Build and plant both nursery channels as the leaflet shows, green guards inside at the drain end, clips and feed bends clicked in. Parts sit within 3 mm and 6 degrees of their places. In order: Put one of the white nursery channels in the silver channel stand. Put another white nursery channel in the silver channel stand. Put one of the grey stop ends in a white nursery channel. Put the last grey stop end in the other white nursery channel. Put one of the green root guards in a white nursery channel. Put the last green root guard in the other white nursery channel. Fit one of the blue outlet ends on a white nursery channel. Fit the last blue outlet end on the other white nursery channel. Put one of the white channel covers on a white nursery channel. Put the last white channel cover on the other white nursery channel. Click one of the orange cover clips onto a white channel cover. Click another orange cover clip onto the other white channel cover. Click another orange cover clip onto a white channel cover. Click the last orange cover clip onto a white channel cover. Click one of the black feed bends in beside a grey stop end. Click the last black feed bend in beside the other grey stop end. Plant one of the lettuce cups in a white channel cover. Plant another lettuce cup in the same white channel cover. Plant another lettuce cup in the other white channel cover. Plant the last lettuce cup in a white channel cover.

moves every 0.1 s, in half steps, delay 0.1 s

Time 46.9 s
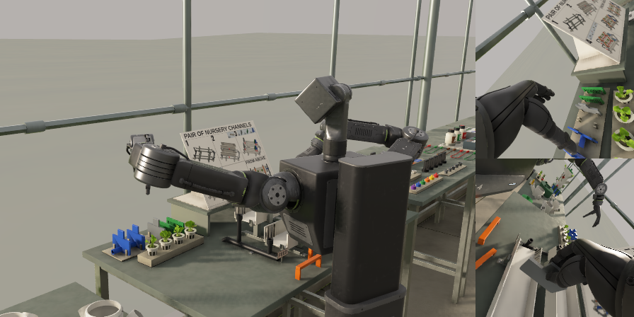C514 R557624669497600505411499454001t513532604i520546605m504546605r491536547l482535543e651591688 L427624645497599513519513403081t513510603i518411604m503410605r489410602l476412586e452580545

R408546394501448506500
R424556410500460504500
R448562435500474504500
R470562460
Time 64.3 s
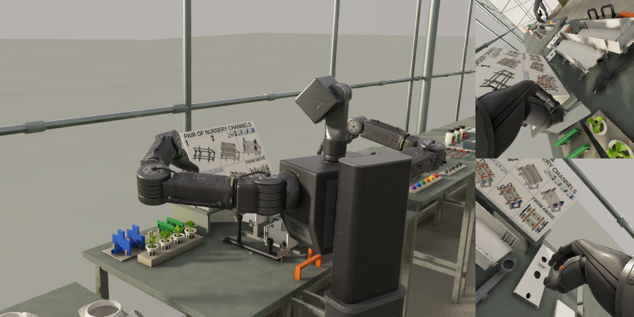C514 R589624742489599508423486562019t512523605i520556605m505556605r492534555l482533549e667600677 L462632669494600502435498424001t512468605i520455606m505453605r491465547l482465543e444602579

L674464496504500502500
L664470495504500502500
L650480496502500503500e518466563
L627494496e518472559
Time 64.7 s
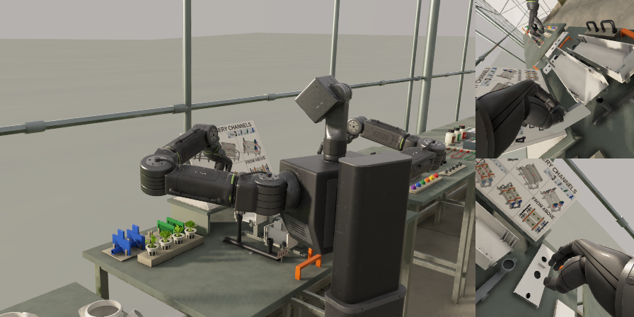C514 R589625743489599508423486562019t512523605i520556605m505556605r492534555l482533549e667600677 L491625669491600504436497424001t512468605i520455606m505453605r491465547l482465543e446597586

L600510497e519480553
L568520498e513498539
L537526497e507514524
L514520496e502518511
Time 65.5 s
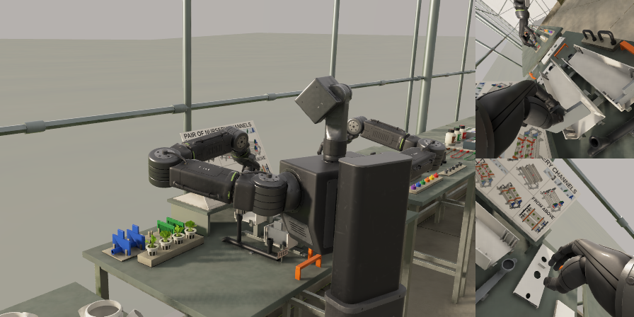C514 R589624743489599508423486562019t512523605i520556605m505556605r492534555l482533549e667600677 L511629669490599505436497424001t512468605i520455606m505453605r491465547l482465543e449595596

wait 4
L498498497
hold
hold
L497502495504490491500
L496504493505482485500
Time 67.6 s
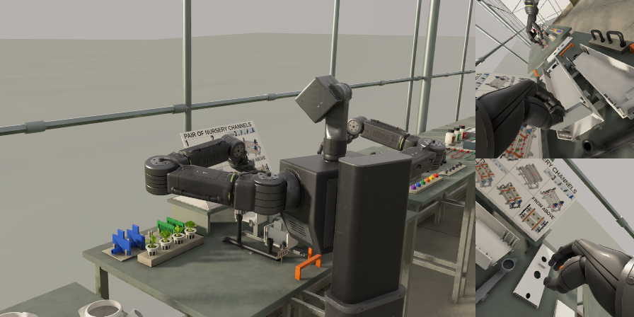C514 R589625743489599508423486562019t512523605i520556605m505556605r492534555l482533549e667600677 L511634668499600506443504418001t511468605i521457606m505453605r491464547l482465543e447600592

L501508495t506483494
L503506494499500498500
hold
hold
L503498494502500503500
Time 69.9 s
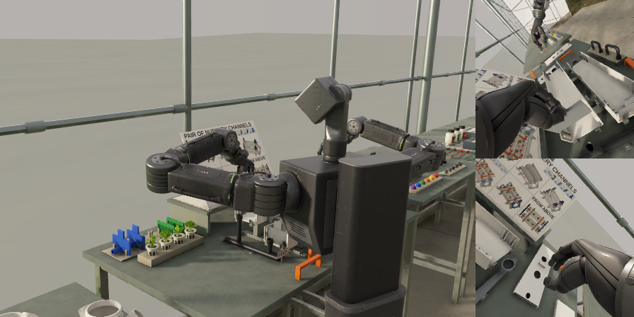C514 R589625743489599508423486562019t512523605i520556605m505556605r492534555l482533549e667600677 L509629670509600496441502419001t513468605i521455606m505454605r491464547l482465543e448599593

L501500497
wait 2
L498506497497500499500
L498514497
L501520497
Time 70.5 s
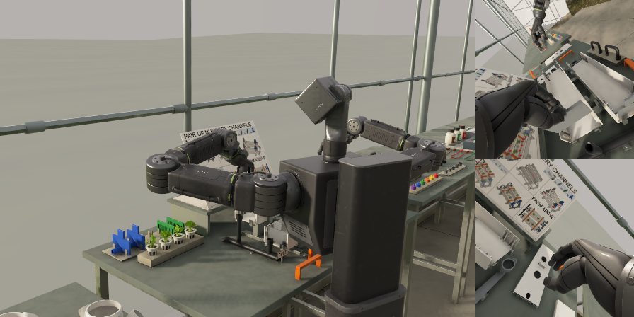C514 R589625743489599508423486562019t512523605i520556605m505556605r492534555l482533549e667600677 L509629670509599496441502419001t513468605i521455606m505454605r491464547l482465543e448599594

L501518497499500498500
L501516497
L499512498
L497510499
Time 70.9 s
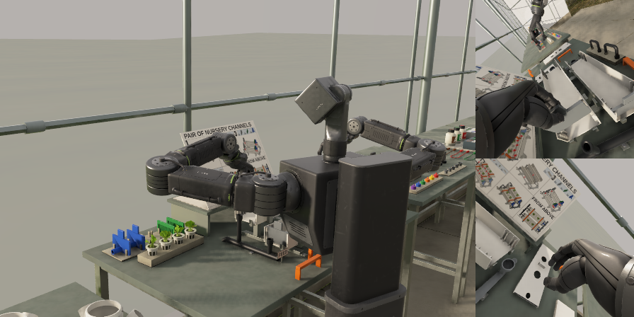C514 R589625743489599508423486562019t512523605i520556605m505556605r492534555l482533549e667600677 L509632669510599494441501419001t513468605i521455606m505454605r491464547l482465543e448601594

L494508501501500502500
L497510499505500504500
L500512496507500508500
L503508494507500508500
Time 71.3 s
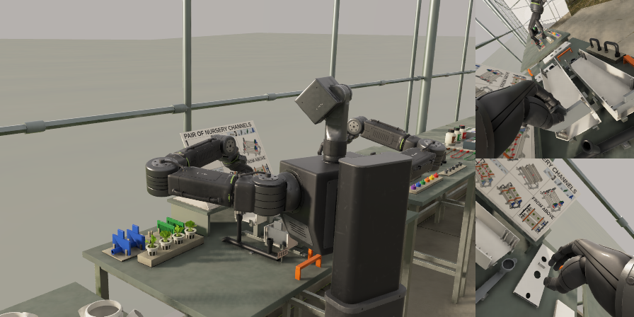C514 R589625743489599508423486562019t512523605i520556605m505556605r492534555l482533549e667600677 L508634670509599495441501419001t513468605i520455606m505454605r491464547l482465543e448602594

hold
hold
hold
L504508495504500507500
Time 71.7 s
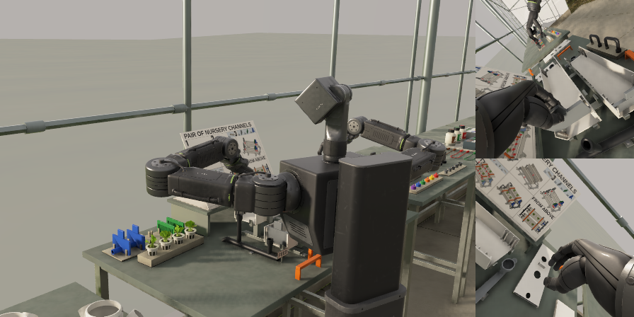C514 R589625743489599508423486562019t512523605i520556605m505556605r492534555l482533549e667600677 L509635670506600498441502419001t513468605i520455606m505454605r491464547l482465543e447602593

L507518492508498514500t503483493i497512495
L507530492508498514500
L505536493
L503542494502500503500
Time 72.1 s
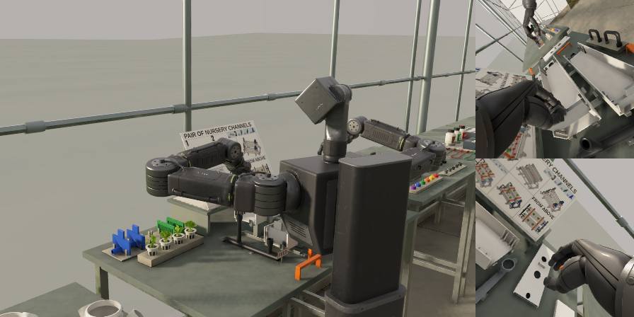C514 R589625743489599508423486562019t512523605i520556605m505556605r492534555l482533549e667600677 L509638669500600501441501419001t513468605i522456606m505454605r491464547l482465543e447602593

L501542495
L500532496
hold
hold
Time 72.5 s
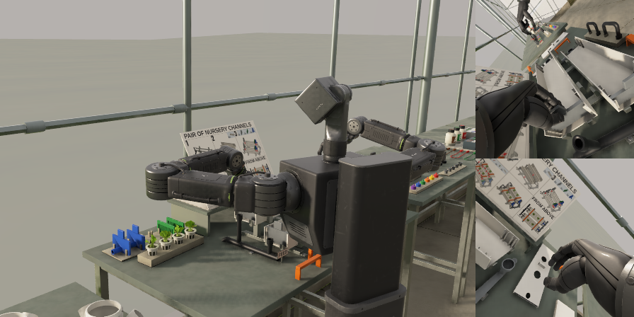C514 R589625743489599508423486562019t512523605i520556605m505556605r492534555l482533549e667600677 L510645669499600502442501419001t513468605i522456606m505454605r491464547l482465543e447605593

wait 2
Lt502491498i497506498m500503499
Lt500501500i500501500m500501500
Li500499500m500499500
Lt500501500i500499500m500498500
Lt500501499i501495500m500498499
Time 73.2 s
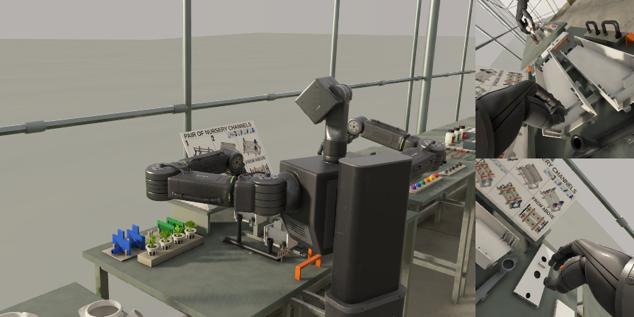C514 R589625743489599508423486562019t512523605i520556605m505556605r492534555l482533549e667600677 L510645669499600502441501419004t513470605i522455606m505453606r491464547l482465543e447605593

Lt500502500i501496500m500497500
Lt500508499i499491498m500492500r500500502l500500502
Lt500507500i499485497m500493500r500501503l500501503
Lt500504500i499487499m500496500r500502506l501502503
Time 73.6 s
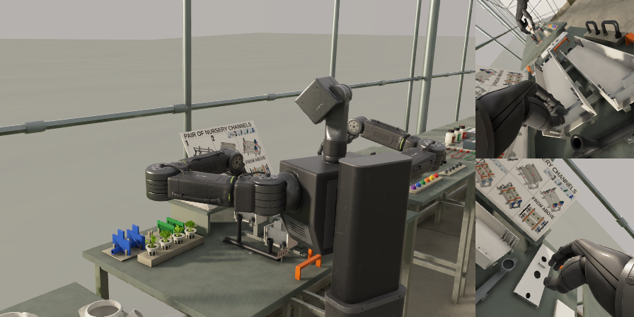C514 R589625743489599508423486562019t512523605i520556605m505556605r492534555l482533549e667600677 L510646669499600502441501419010t513473605i522452607m505449605r491464547l482465543e447605593

Li499496500r500500504l500501504
L499488498t500501500i499501501m500499500r500500503
L499466498r500500502l500500503
L495442499
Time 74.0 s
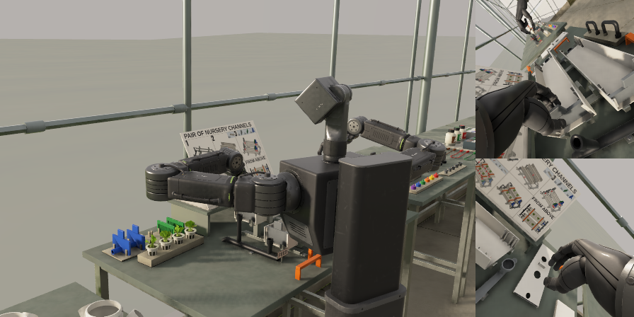C514 R589625743489599508423486562019t512523605i520556605m505556605r492534555l482533549e667600677 L510645669499600502441501419021t513478605i520443605m505444605r492465553l482467548e447605593

L487424498r500500501e500462496
L462424502r500500501
L424440505497502499500
L386468511
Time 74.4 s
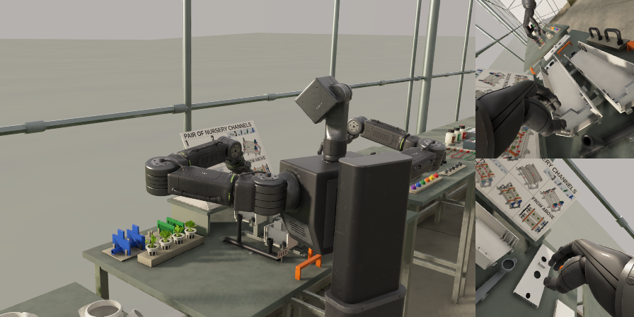C514 R589624743489599508423486562019t512523605i520556605m505556605r492534555l482533549e667600677 L507635669499600502441501419022t513478605i520443606m506444605r492466554l482467550e447600592

L357496513497504499500r500501501
L345520516500506500500
L342538515500506500500
L344550514500506500500
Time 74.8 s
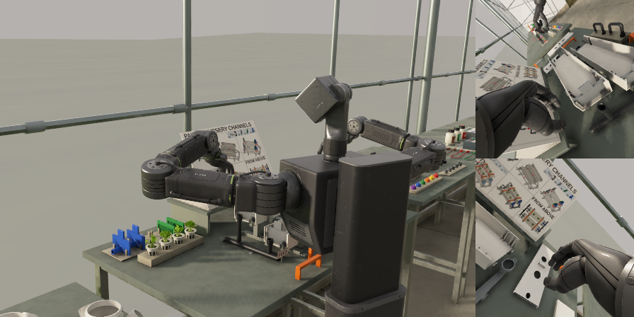C514 R589625743489599508423486562019t512523605i520556605m505556605r492534555l482533549e667600677 L483633672500600500439500421022t513478605i520443606m506444605r492466556l482467550e445603585

L344556514e499524503
L349564514498506501500
L353570514
L368576512499506503500
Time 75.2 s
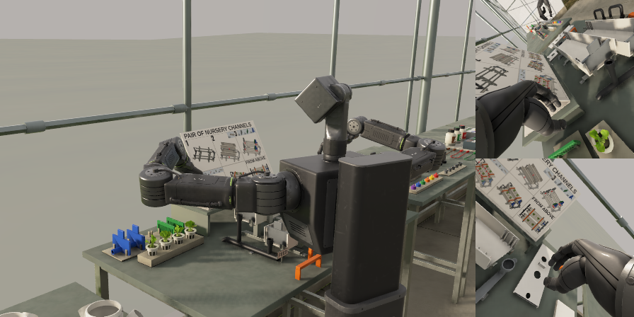C514 R589625743489599509423486562019t512523605i520556605m505556605r492534555l482533549e667600677 L460641675501600500437500422022t513478605i520443606m506444605r492467556l482467550e445606585

L390582510
L419582508
L449578504
L473566502
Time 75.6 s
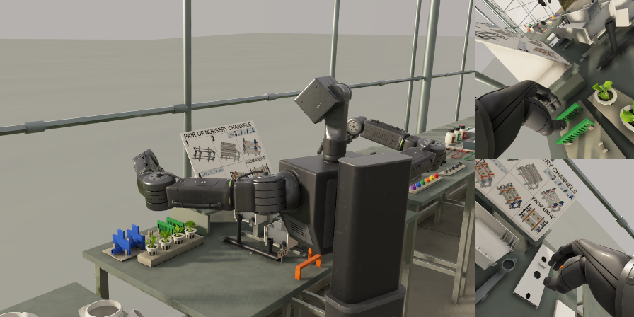C514 R589625743489599509423486562019t512523605i520556605m505556605r492534555l482533549e667600677 L440654677501600500435500424022t513478605i520443606m506444605r492467556l482467550e447612592

L490548499
L496530498
L501514497500500500500
hold
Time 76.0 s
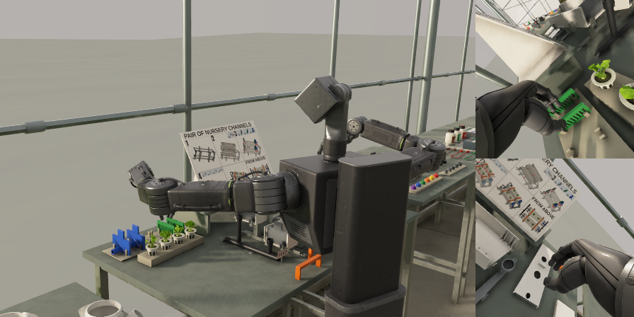C514 R589624743489599509423486562019t512523605i520556605m505556605r492534555l482533549e667600676 L436663677500600500435500424022t513478605i520443606m506444605r492467556l482467550e448616594

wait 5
L502498499
hold
hold
hold
L502522499
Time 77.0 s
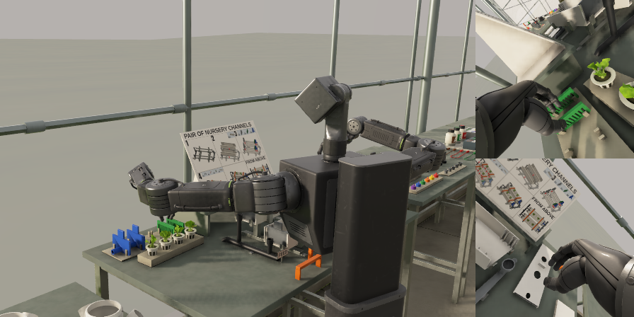C514 R589625743489599508423486562019t512523605i520556605m505556605r492534555l482533549e667600677 L437664677500600499435500424022t513478605i520443606m506444605r492467556l482467550e448616594

L500542500e506510510
L500548500501502502500e507516512
L500536500e507514508
L499520498e504508507
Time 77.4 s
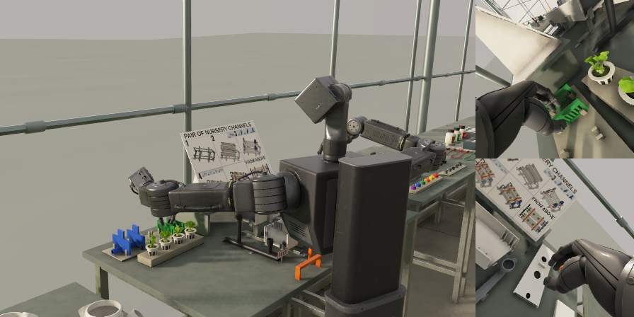C514 R589624743489599509423486562019t512523605i520556605m505556605r492534555l482533549e667600677 L437669678500600499435500424022t513478605i520443606m506444605r492467556l482467550e449618595

Le503506505
hold
hold
hold
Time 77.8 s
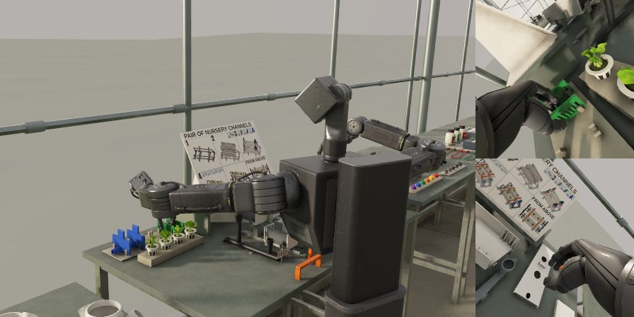C514 R589625743489599508423486562019t512523605i520556605m505556605r492534555l482533549e667600676 L436672678499600500434500425022t513478605i520443606m506444605r492467556l482467550e449619595

Lt500497500i500504500m500503500
Lt500495500i500506500m500505500
Lt500495500i500507500m500505500
Lt500495500i500507500m500505500
Lt500495500i500507500m500505500
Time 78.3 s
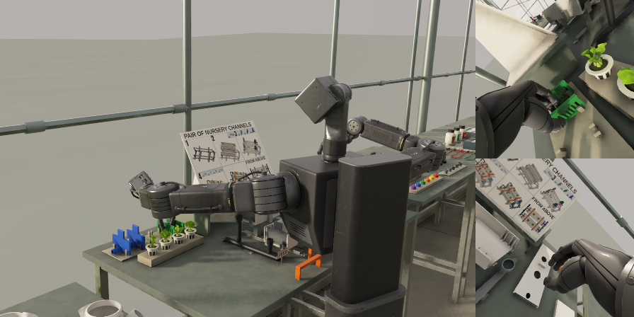C514 R589625743489599508423486562019t512523605i520556605m505556605r492534555l482533549e667600677 L436672678499600500434499425013t513474605i520448606m505448605r492467556l482467550e449619595

Lt500495500i500507500m500505500
Lt500495500i500506499m500505500
Lt500498500i499503499m500505500
L501500497t500495498i499505498m500502499
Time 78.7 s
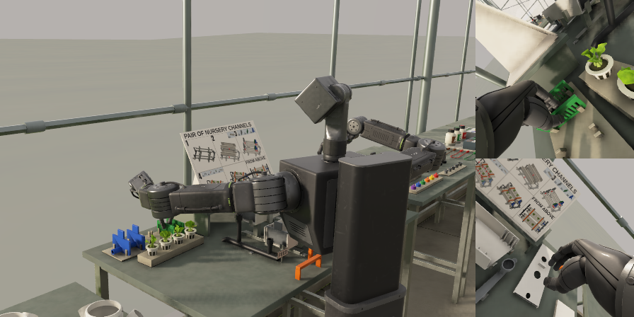C514 R589625743489599508423486562019t512523605i520556605m505556605r492534555l482533549e667600677 L436672678499600500434499425003t513470605i521455606m506454606r492467556l482467550e449619595

Lt501489496i498506498m499503498r500499498l501500499
Lt502484494i498508497m499505497r500500497l501500498
Lt502484494i497509497m499505497
Lt501485494i497510496m500506496r500500498l501500498
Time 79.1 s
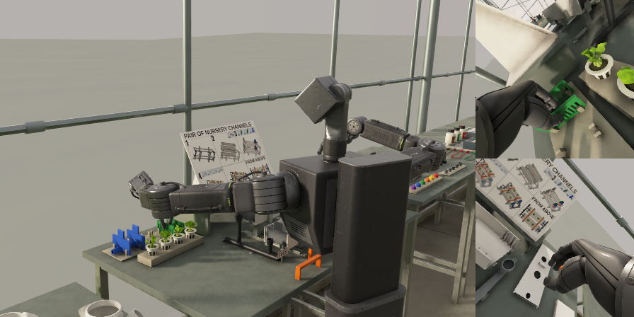C514 R589625743489599508423486562019t512523605i520556605m505556605r492534555l482533549e667600677 L436672678500600500434499425000t513469604i520456606m505455605r492466554l482467549e449619595

Lm500506497r500500498l500500498
Lr500500498
Lm499505498r500500498l500500498
hold
Lr500500498l500499498
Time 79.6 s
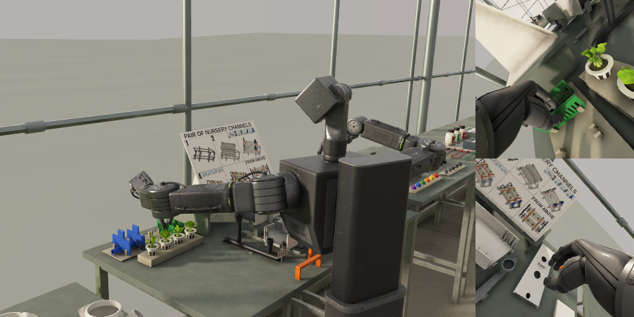C514 R589625743489599508423486562019t512523605i520556605m505556605r492534555l482533549e667600677 L436672678500600500434500425000t513468604i520456606m505456605r492467551l482467545e449619595

hold
L501488497
L501470497r500499499l500499499
L501446497
L501422497
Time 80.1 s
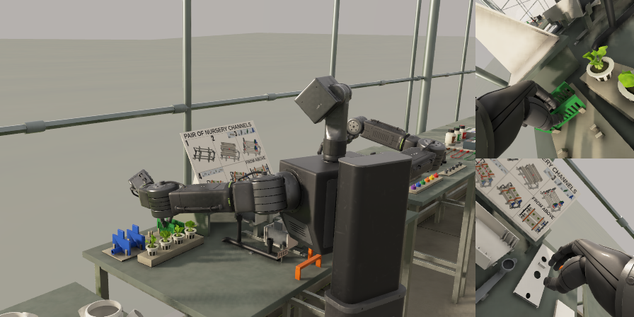C514 R589625743489599508423486562019t512523605i520556605m505556605r492534555l482533549e667600677 L437669678500600500434500425000t513468604i520456606m505456605r492466549l482466544e449619595

L505396497r500499499
L513366495502500499500e491438492
L527356494e490426487
L542362489e492432482
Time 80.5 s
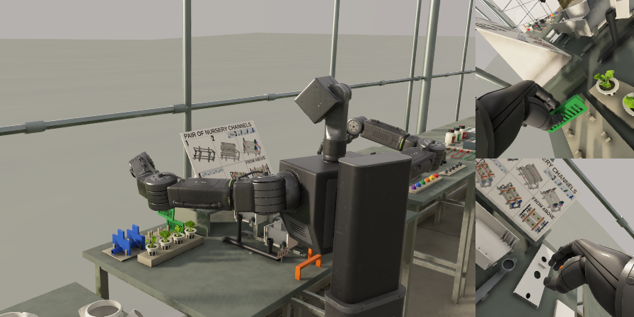C514 R589624743489599508423486562019t512523605i520556605m505556605r492534555l482533549e667600677 L438651678500600500434500425000t512468604i520457606m505455605r492465548l482465543e448612593

L566392487501500502500m500506497r499499499
L595428484
L624456486501500502500
L648470488
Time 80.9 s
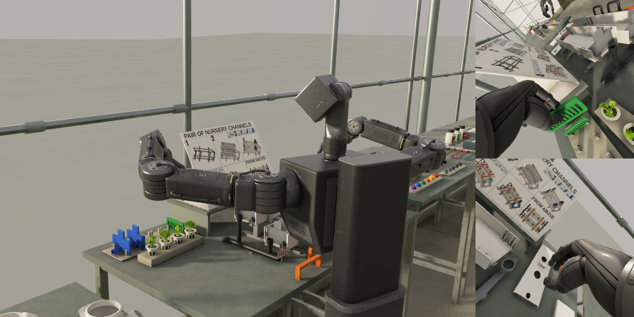C514 R589625743489599508423486562019t512523605i520556605m505556605r492534555l482533549e667599676 L449634676498600501435499424000t512468604i520457606m505455605r491464547l482465543e446603589

L664474495503500501500e501482497
L673474504
L675474514503500501500
L674474524
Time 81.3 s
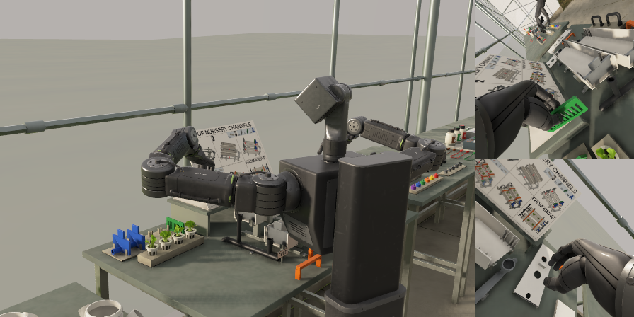C514 R589625742489599508423486562019t512523605i520556605m505556605r492534555l482533549e667600677 L476630676497600502435499424000t512468604i520457606m505455605r491464547l482465543e446600587

L670474538503500501500e532468588
L667474549e546460603
L662472561
L658472570504502500500
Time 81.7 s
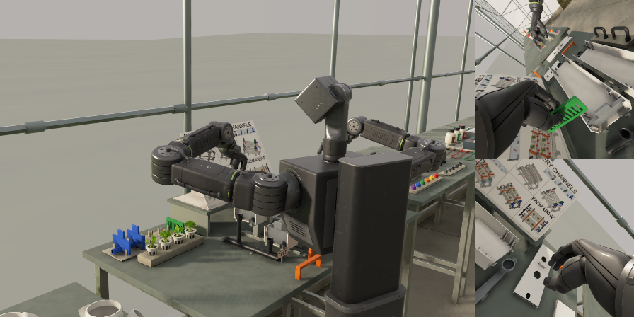C514 R589624743489599508423486562019t512523605i520556605m505556605r492534555l482533549e667600677 L504625682495600503435499424000t512468604i520457606m505455605r491464547l482465543e451594600

L652472583
L646474593505500501500e607468621
L639474600e622470614
L631474607e636476606
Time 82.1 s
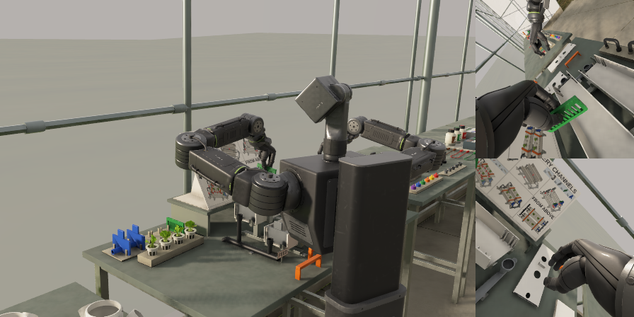C514 R589625743489599508423486562019t512523605i520556605m505556605r492534555l482533549e667600677 L530621697495600504435499424000t512468604i520457606m505455605r491464547l482465543e465588620

L620478606503500501500
L603486602
L581510585504500500500
L559544565504500500500
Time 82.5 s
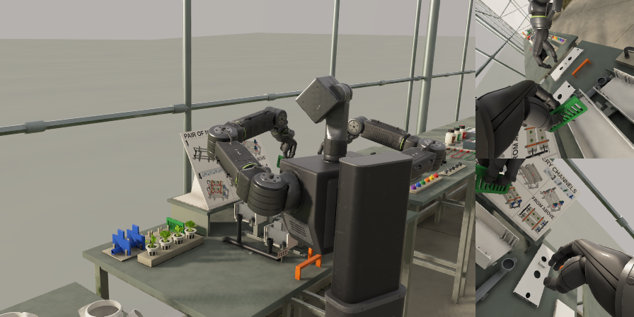C514 R589625743489599508423486562019t512523605i520556605m505556605r492534555l482533549e667600677 L551618716494600504435499424000t512468604i520457606m505455605r491464547l482465543e493586639

L537570543
L521582525
L509572511e510534510
L504554502
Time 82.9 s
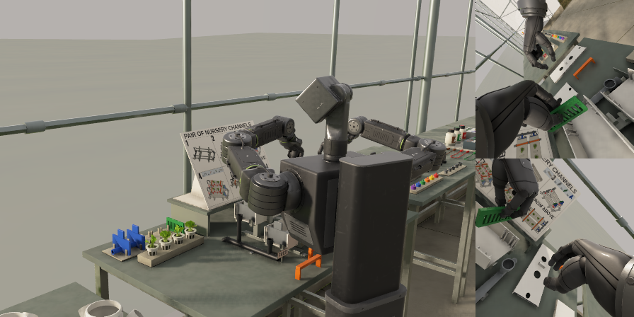C514 R589625743489599508423486562019t512523605i520556605m505556605r492534555l482533549e667600677 L556628722494600505435500424000t512468604i520457606m505455605r491464547l482465543e499591642

L502532499
hold
hold
hold
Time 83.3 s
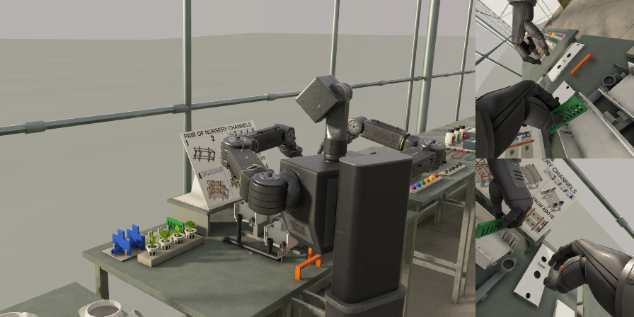C514 R589625743489599508423486562019t512523605i520556605m505556605r492534555l482533549e667600677 L556634723494600506435500424000t512468604i520457606m505455605r491464547l482465543e499594643

Lt503486495m499507496
hold
hold
hold
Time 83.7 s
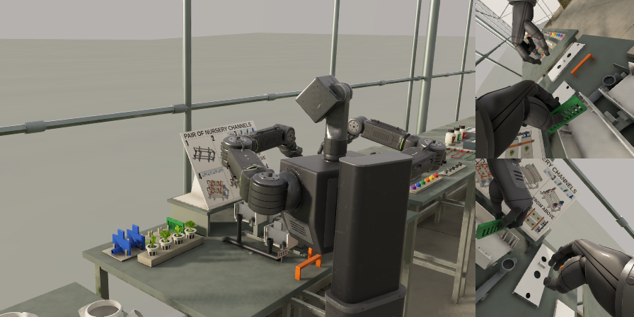C514 R589625743489599508423486562019t512523605i520556605m505556605r492534555l482533549e667600677 L556634723494600506435500424000t512468604i520457606m504456605r491464547l482465543e499594643

L497498495
hold
hold
hold
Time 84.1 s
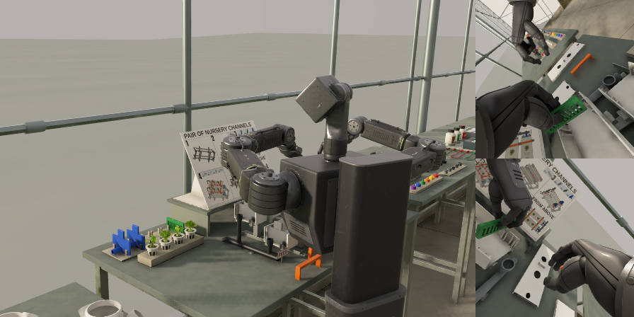C514 R589625743489599508423486562019t512523605i520556605m505556605r492534555l482533549e667600677 L556634722494600506435500424000t512468604i520457606m504456605r491464547l482465543e499594643

hold
L497504495508494493500
L496510493511488487500
L495514491511490487500
L496514493
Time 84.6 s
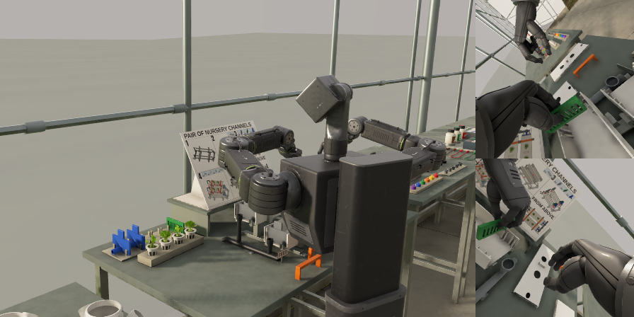C514 R589625743489599508423486562019t512523605i520556605m505556605r492534555l482533549e667600677 L556635722498600509438506422000t512468604i520457606m504456605r491464547l482465543e496595642

L500514496
L501514497
L501512497
L500512496
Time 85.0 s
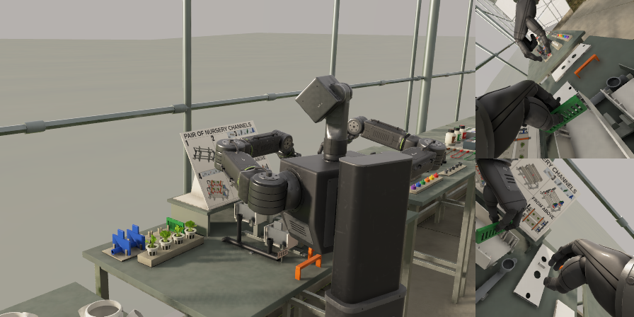C514 R589625743489599508423486562019t512523605i520556605m505556605r492534555l482533549e667600677 L556638722500599511439509421000t512468604i520457606m504456605r491464547l482465543e494596641

L500510493
L502508492
L501510495497500495500
L501512497493500492500
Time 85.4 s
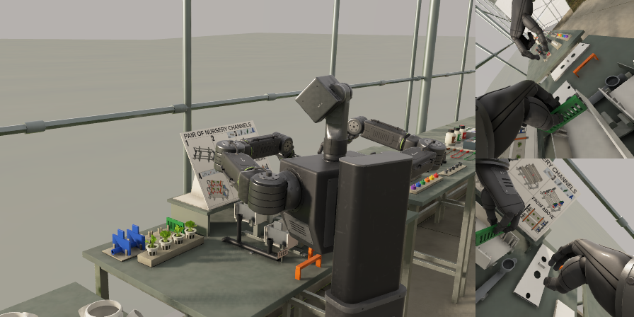C514 R589625743489599508423486562019t512523605i520556605m505556605r492534555l482533549e667600677 L556640722500599511439509421000t512468604i520457606m504456605r491464547l482465543e493597641

L499508498493500492500
hold
hold
L500498496
